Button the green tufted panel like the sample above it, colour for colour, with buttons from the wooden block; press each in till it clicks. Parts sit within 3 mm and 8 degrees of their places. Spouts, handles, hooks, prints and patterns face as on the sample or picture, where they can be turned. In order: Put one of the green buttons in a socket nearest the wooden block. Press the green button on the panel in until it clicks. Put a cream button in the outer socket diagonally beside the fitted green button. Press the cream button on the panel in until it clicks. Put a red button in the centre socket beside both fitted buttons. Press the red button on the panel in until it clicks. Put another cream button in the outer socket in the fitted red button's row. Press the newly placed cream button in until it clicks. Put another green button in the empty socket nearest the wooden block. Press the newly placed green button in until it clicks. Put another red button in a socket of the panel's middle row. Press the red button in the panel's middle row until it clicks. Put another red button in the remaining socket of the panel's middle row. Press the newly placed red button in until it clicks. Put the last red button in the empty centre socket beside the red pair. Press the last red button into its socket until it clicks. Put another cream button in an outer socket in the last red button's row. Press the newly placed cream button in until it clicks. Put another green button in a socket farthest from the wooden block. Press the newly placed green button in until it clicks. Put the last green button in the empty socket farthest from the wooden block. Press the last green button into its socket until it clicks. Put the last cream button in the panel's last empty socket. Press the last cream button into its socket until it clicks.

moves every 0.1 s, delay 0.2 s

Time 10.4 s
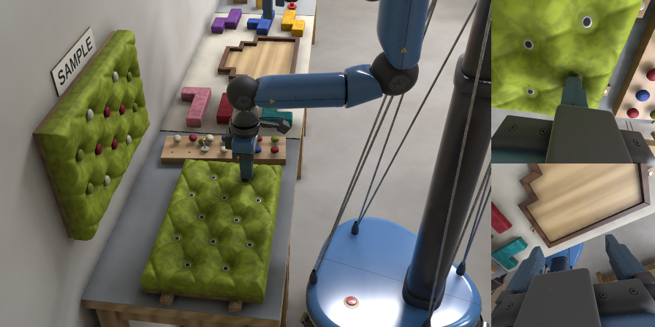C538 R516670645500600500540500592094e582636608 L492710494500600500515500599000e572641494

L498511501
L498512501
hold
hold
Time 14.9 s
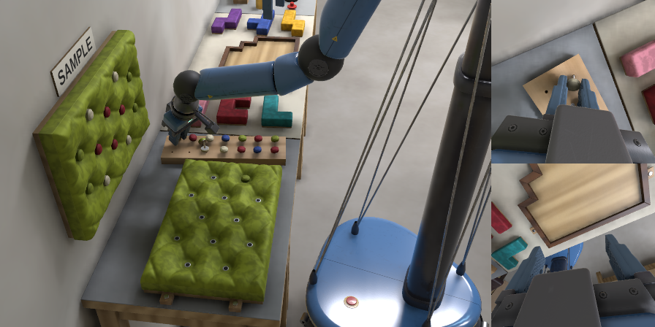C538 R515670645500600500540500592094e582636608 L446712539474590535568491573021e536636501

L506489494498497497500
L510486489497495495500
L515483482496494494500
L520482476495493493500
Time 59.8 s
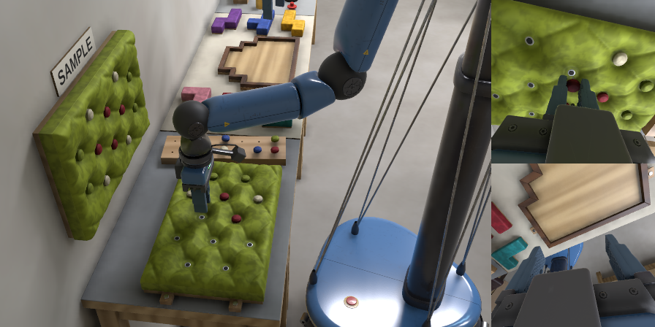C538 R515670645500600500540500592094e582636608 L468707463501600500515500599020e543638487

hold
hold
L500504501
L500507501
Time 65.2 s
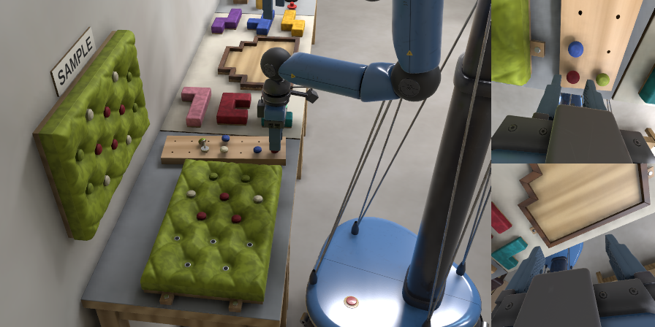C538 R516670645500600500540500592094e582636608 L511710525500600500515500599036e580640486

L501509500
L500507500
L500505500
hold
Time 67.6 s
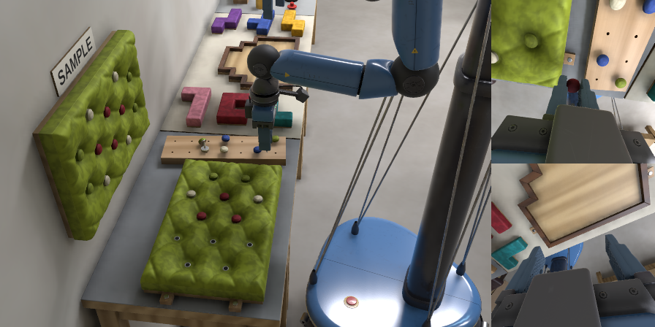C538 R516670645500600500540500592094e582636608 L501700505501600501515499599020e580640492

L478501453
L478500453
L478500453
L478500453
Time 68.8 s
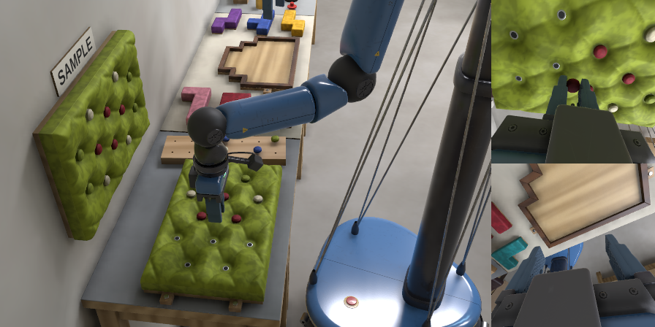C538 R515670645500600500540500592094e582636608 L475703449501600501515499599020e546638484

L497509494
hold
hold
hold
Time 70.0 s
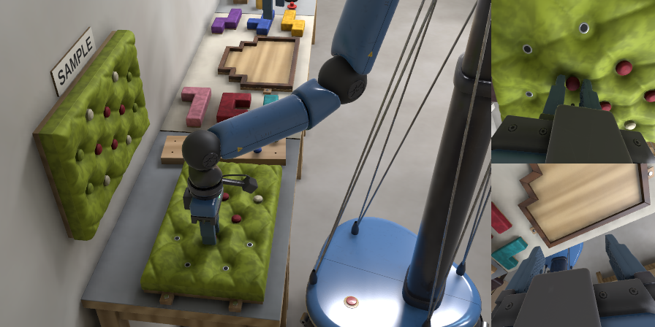C538 R516670645500600500540500592094e582636608 L473710445500600500514500599032e543637482

hold
hold
hold
hold
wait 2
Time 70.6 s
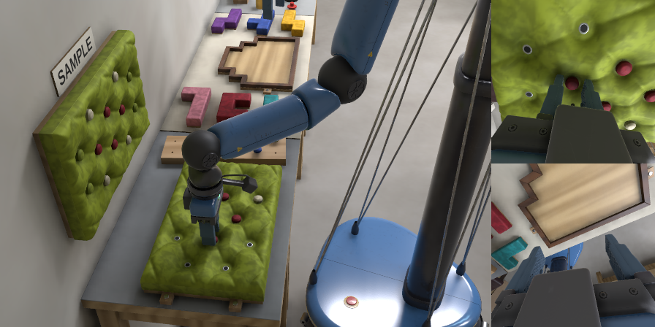C538 R516670645500600500540500592094e582636608 L473710445500600500514500599008e543637482

hold
L501501500
L502504499
L503507499
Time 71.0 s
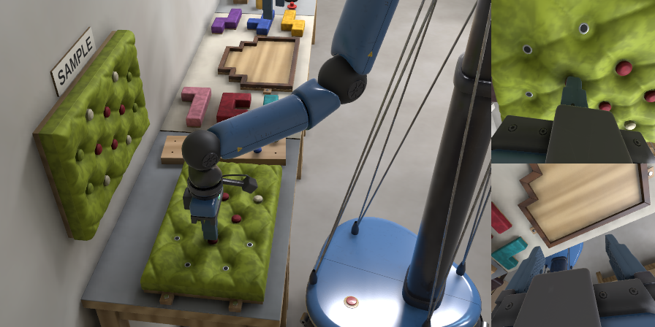C538 R516670645500600500540500592094e582636608 L473710445500600500514500599000e543637482

L503509500
L503512500
L502512500
hold
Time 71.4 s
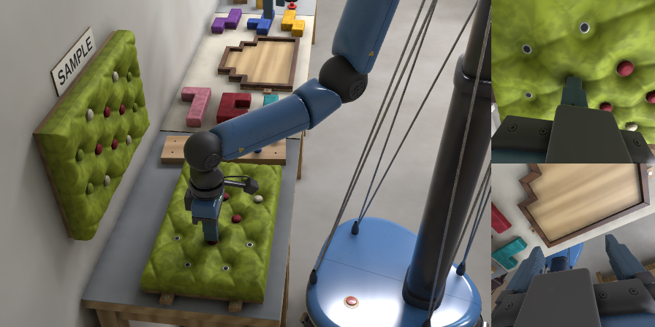C538 R516670646500600500540500592094e582636608 L474711445499600500514500599000e543637482

hold
L503500500
L503490501500500499536
L500483505
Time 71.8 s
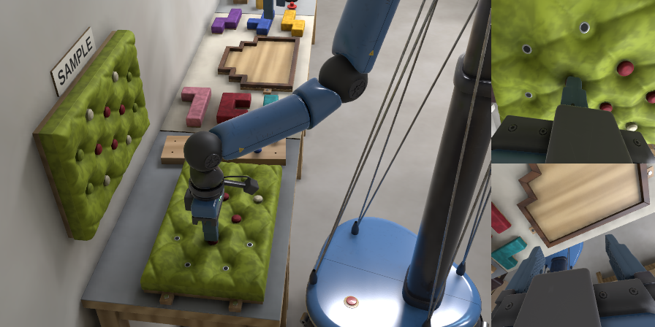C538 R516671646500600500540500592094e582636608 L474711445500600500514500599000e543637482

L500484513
L502489525
L503494537
L502498546
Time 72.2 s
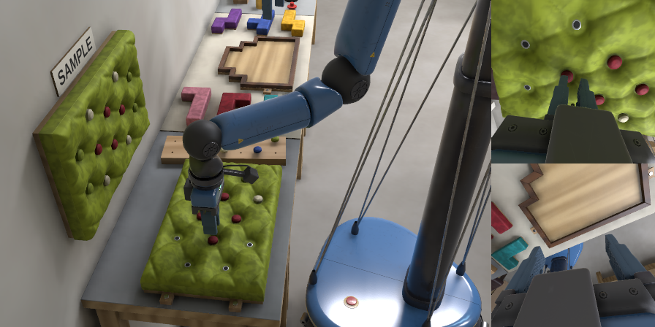C538 R515670645500600500540500592094e582636608 L474705450500600500514500599032e546638485

L501500551
L502500553
L502500553
L502500553
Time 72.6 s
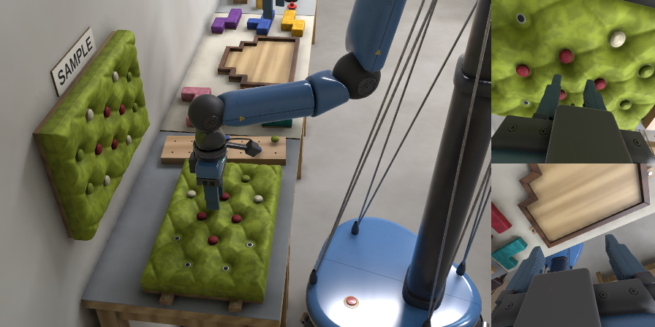C538 R515670645500600500540500592094e582636608 L475704475500600499514501599036e553640491

L503500554
L502500554
L501500554
L501500554
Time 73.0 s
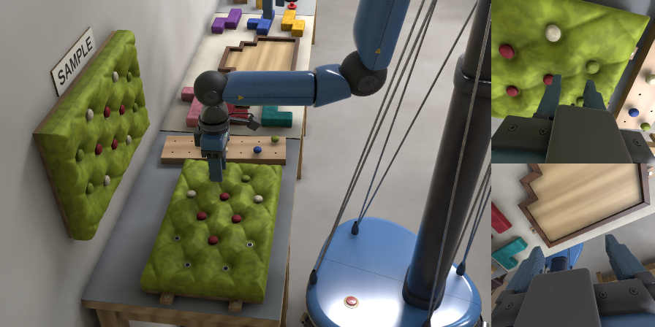C538 R516670645500600500540500592094e582636608 L476704496500600499514501599036e556640494

L502500553
L501502548
L501505541
L501509529
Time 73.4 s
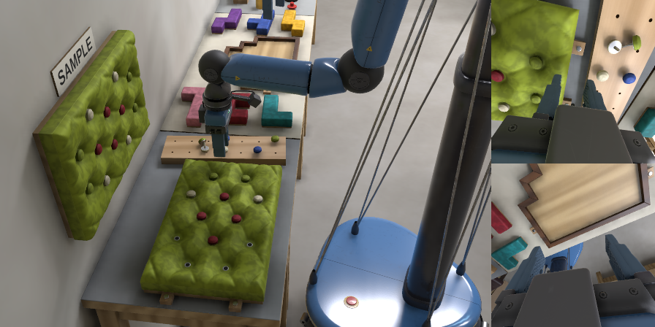C538 R515670645500600500540500592094e582636608 L477705519500600499514501599036e554640498

L500510518
L500506508
hold
hold
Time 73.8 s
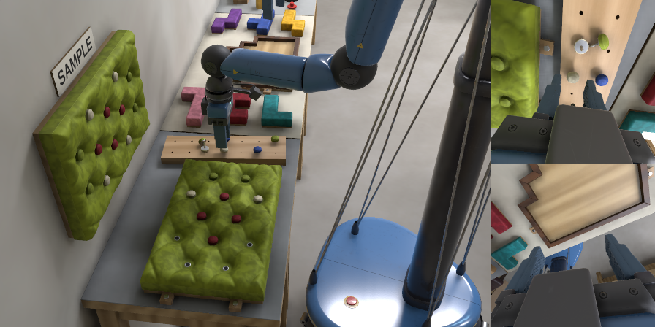C538 R516670646500600500540500592094e582636608 L477708528500600499514501599036e551640500

hold
hold
L501509499
L501517499
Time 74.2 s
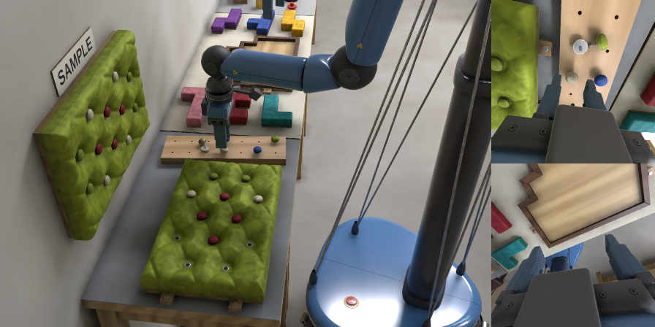C538 R516670645500600500540500592094e582636608 L477708528500600500514500599036e552640500

L501515499501501500500
L500509500
hold
hold
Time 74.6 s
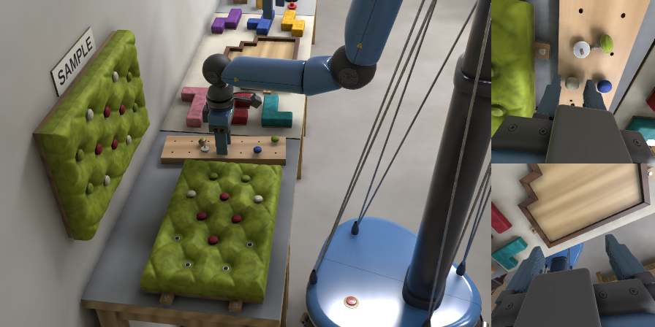C538 R515670645500600500540500592094e582636608 L478714527500600501515499599036e551640500

L500499500500500500464
hold
hold
hold
hold
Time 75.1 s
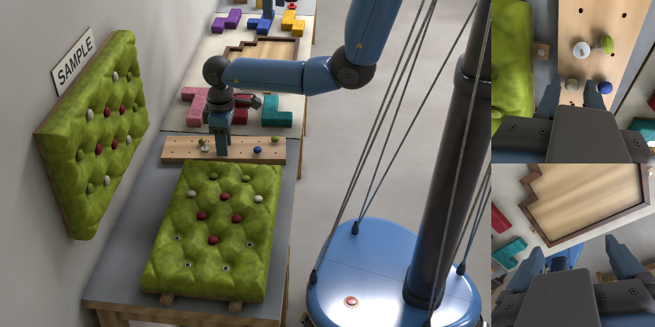C538 R516670645500600500540500592094e582636608 L478714527500600501515499599029e551640500

hold
hold
L501498500
L501495500
L501490500
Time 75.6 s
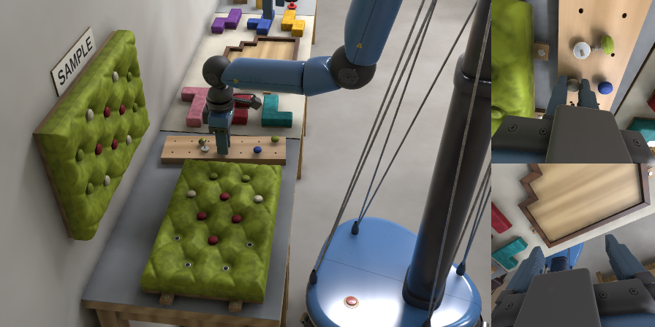C538 R516670645500600500540500592094e582636608 L478714527500600501515499599020e551640500

L501484499
L499478494
L496474487
L493478476
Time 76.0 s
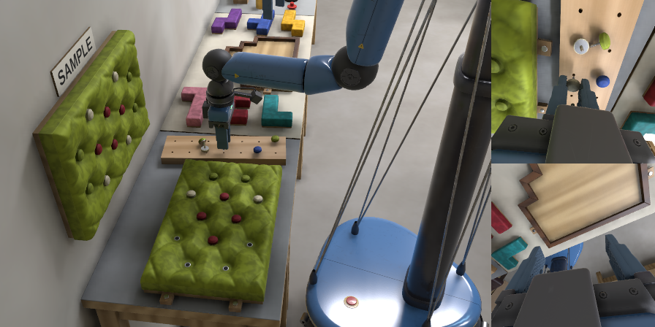C538 R516670645500600500540500592094e582636608 L477706525500600501515499599020e553640499

L490487465
L487494456
L485498451
L485500449
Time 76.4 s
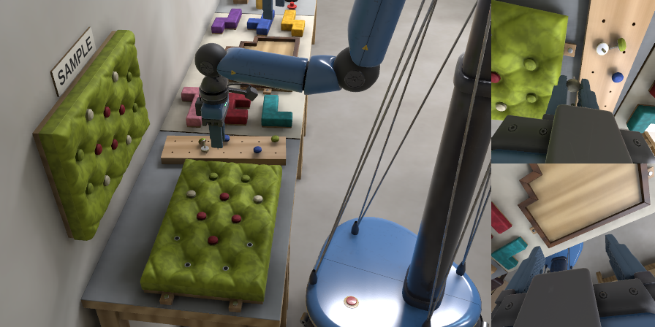C538 R516670645500600500540500592094e582636608 L473701509500600501515499599020e552640497

L485500448
L485500448
L485500448
L485500448
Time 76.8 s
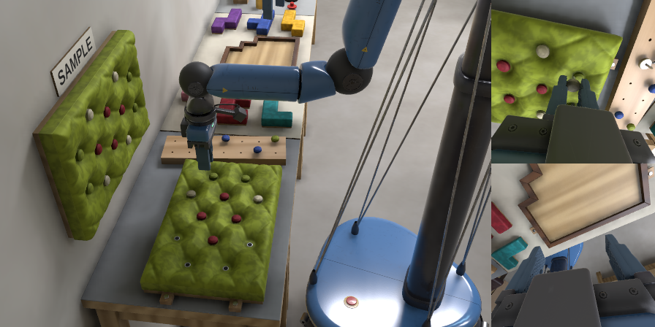C538 R516670645500600500540500592094e582636608 L466701486500600501515499599020e546639493

L485500448
L485500448
L486500449
L487503454
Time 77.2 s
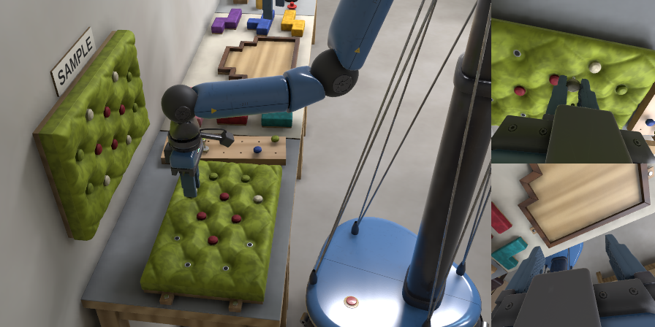C538 R516670645500600500540500592094e582636608 L460701466500600501515499599020e537636486

L489508461
L492512472
L496513484
L498509494
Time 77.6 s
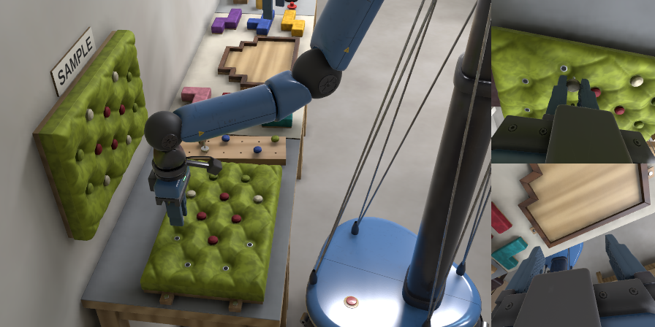C538 R515670645500600500540500592094e582636608 L455704449500600501515499599020e528631478

L500503499
hold
hold
hold
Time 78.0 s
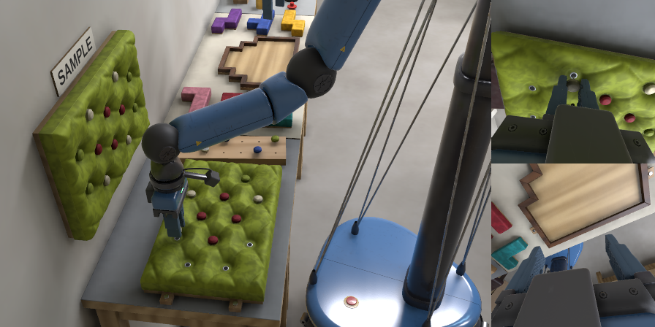C538 R516670645500600500540500592094e582636608 L455707447500600501515499599020e527630477

L499503500
L499507500499499501500
L499507500
L500506500500500500512
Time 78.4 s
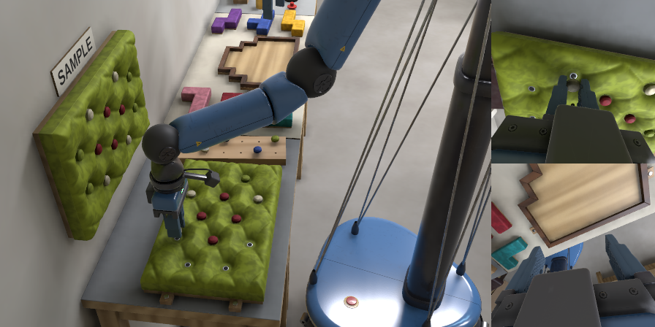C538 R516670645500600500540500592094e582636608 L455708447500600500515500599020e526630478

L500503500
hold
hold
hold
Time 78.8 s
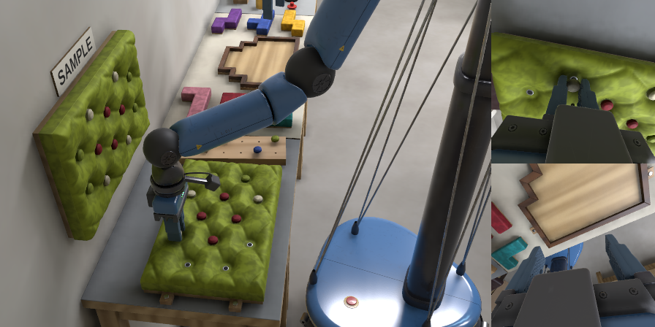C538 R516670645500600500540500592094e582636608 L455710447500600500515500599032e526630477

hold
L500499500500500500468
hold
hold
hold
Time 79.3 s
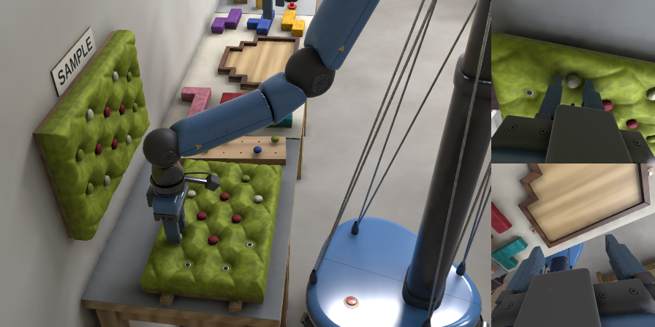C538 R516670645500600500540500592094e582636608 L455710447500600500515500599023e526630477

hold
hold
L500501500
L500504500
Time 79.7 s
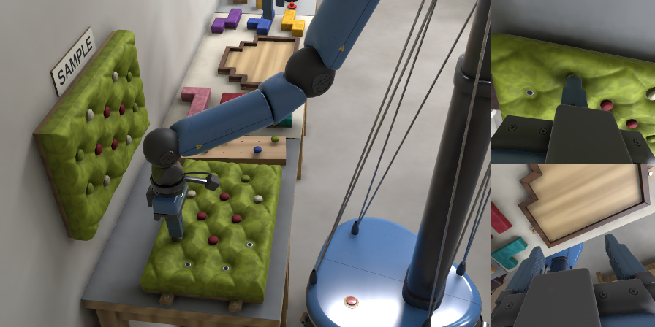C538 R516670645500600500540500592094e582636608 L454710447500600500515500599000e526630477

L499507500
L499509500
L500512500
hold
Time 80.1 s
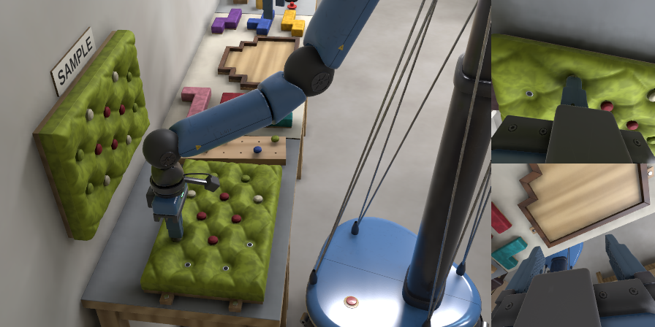C538 R516670646500600500540500592094e582636608 L454711447499600500515500599000e525629477

hold
L500512500
hold
hold
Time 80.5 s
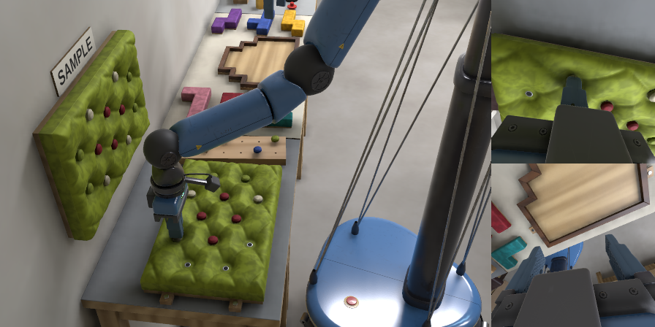C538 R516670646500600500540500592094e582636608 L454711447499600500515500599000e524629477

L499500500
L500490501500500500536
L502484504
L508485511
L516489522
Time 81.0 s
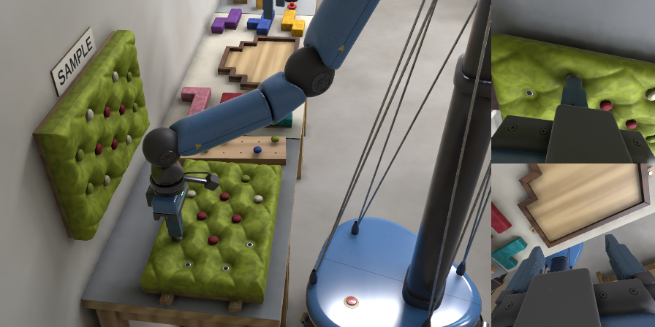C538 R515670645500600500540500592094e582636608 L454707448500600500515500599006e527631478

L521493532
L525497539
L527500543
L528501545
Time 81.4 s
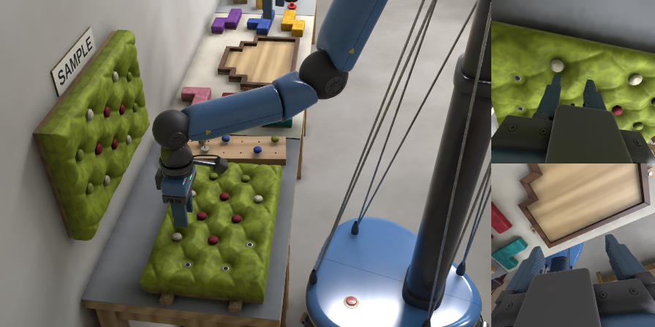C538 R516670646500600500540500592094e582636608 L463704461499600499515501599036e539636485

L529501545
L530501545
L530500545
L530500545
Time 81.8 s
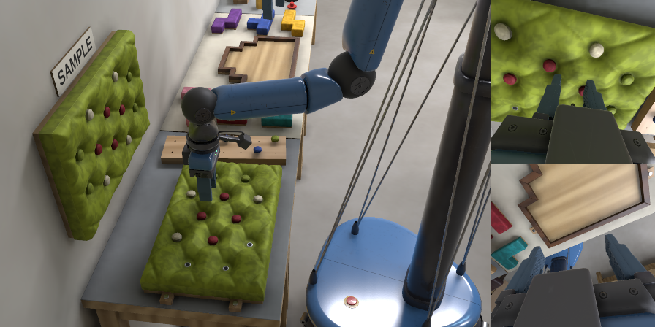C538 R515670645500600500540500592094e582636608 L475704481499600499515501599036e555640493

L529501545
L528501545
L528501545
L529501546
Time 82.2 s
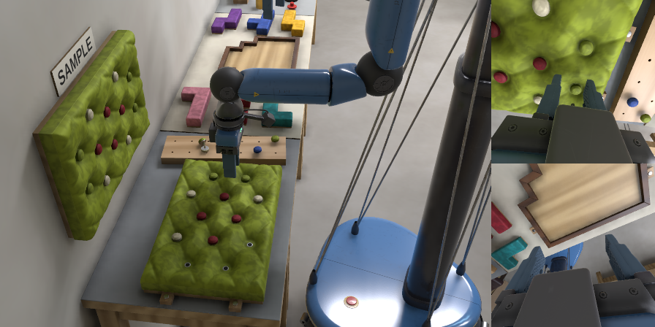C538 R516670645500600500540500592094e582636608 L488704501499600499515501599036e568641494

L529501546
L529500545
L528501545
L525503541
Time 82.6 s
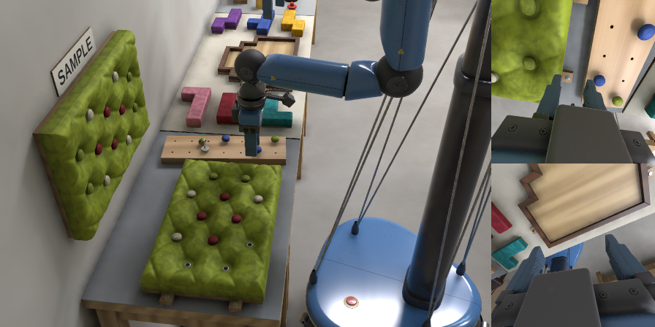C538 R516670645500600500540500592094e582636608 L501704521499600499515501599036e575640490

L522506535
L516509525
L509510516
L503507507
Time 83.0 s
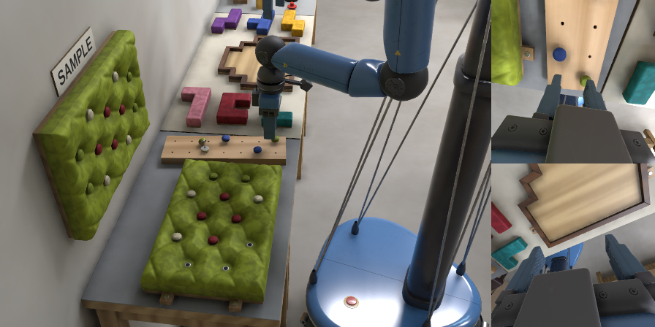C538 R516670645500600500540500592094e582636608 L510706535499600499515501599036e575640488

hold
L500500500
hold
L500502501
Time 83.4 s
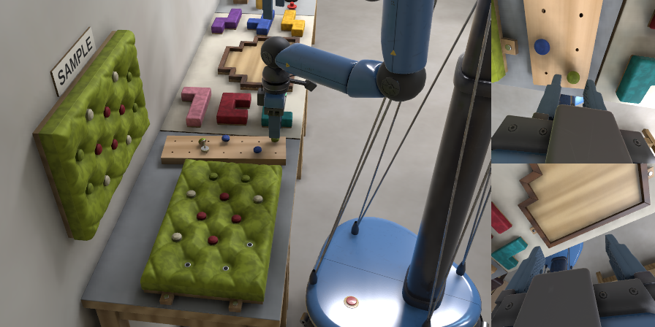C538 R516670645500600500540500592094e582636608 L512708537499600500515500599036e574640488

L500508502
L501515502500500499500
L501514501
L500509500
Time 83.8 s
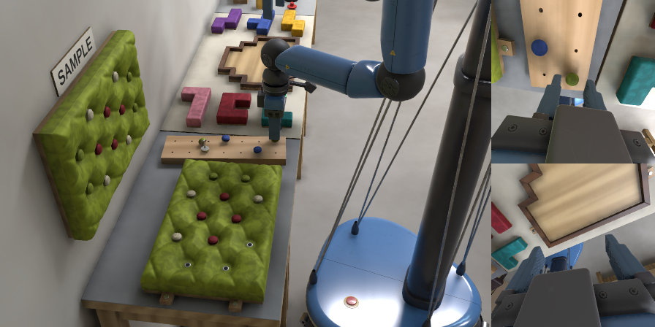C538 R516670645500600500540500592094e582636608 L512713538500600500515500599036e573641488

hold
hold
L500500500501500500464
L500500500
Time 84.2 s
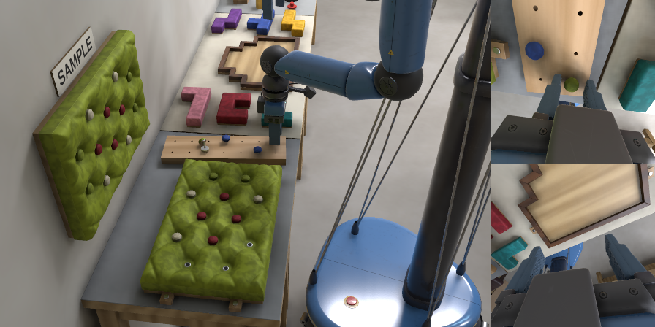C538 R516670645500600500540500592094e582636608 L512714538500600500515500599036e573641489

hold
hold
hold
hold
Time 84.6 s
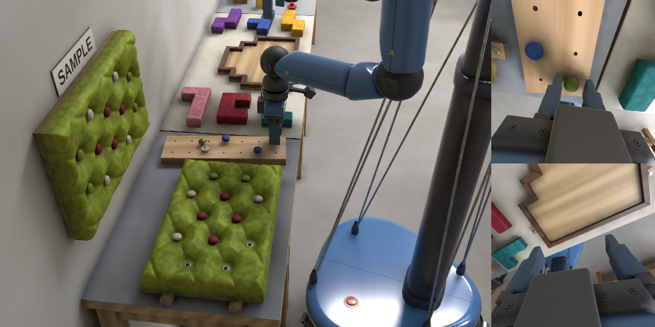C538 R516670645500600500540500592094e582636608 L512714538500600501515499599021e573641489

hold
L500497500
L500494500
L499490500
L499485500
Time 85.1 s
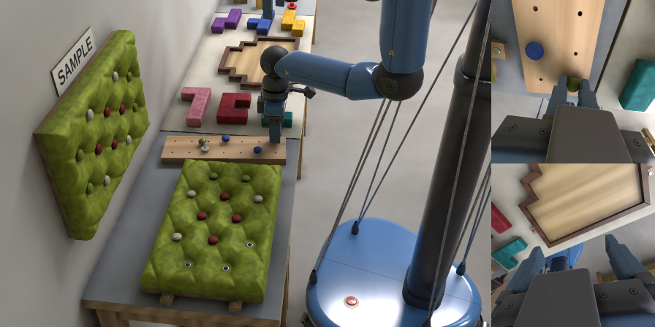C538 R516670645500600500540500592094e582636608 L512713538500600501515499599020e573641488

L498478495
L495474488
L490479477
L485487466
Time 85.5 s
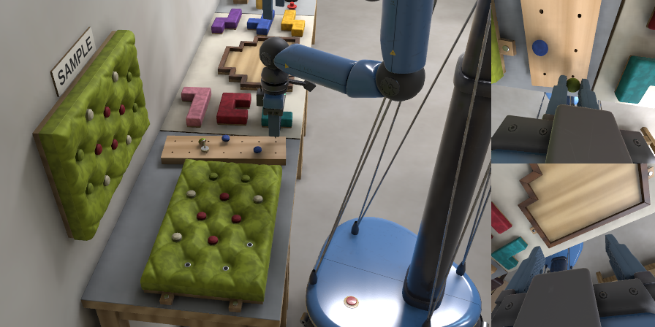C538 R516670645500600500540500592094e582636608 L511704536500600501515499599020e575640488

L481494457
L478498452
L476500450
L476501450
